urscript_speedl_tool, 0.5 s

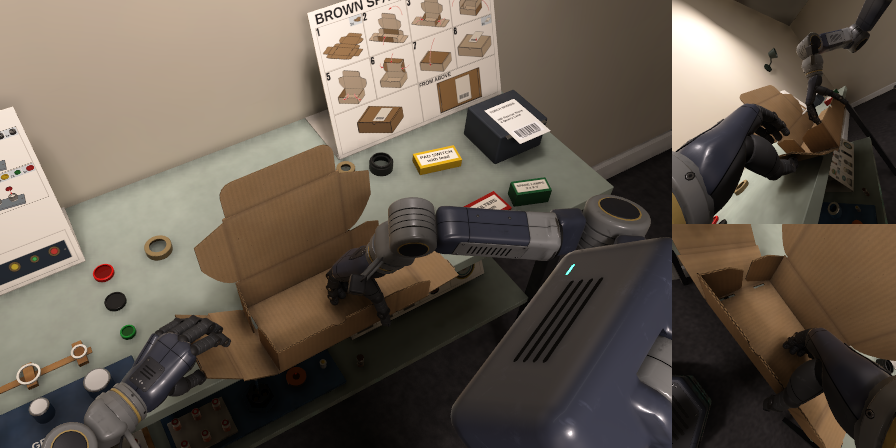R 22 931 615, 13 98 -18, -78 21 59, 86, tips 15 -4 124, 21 98 126, 4 95 124, -12 99 121, -28 98 105. L -199 874 495, 45 68 58, -42 73 -54, 37, tips 15 -20 125, 21 -72 125, 4 -73 125, -12 -73 122, -28 -74 109. Base. Camera 1758, -2 76 65, 100 2 0

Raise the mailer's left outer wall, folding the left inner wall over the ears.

speedl(in_tool([0.000, 0.000, 0.000, 0.00, 0.00, 0.00]), a=5) # right
rq_move(0) # right
set_thumb([-0.003, -0.001, 0.001]) # right
set_index([0.000, 0.000, 0.000]) # right
set_middle([0.000, 0.000, 0.000]) # right
set_ring([0.000, 0.000, 0.000]) # right
set_little([0.000, 0.000, 0.000]) # right
speedl(in_tool([0.010, -0.132, 0.021, -0.07, 0.24, 0.24]), a=5) # left
rq_move(165) # left
set_thumb([0.000, -0.002, 0.000]) # left
set_index([0.000, 0.000, 0.000]) # left
set_middle([0.000, 0.000, 0.000]) # left
set_ring([0.000, 0.000, 0.000]) # left
set_little([0.000, 0.000, 0.000]) # left
set_base([0.000, 0.000, 0.000])
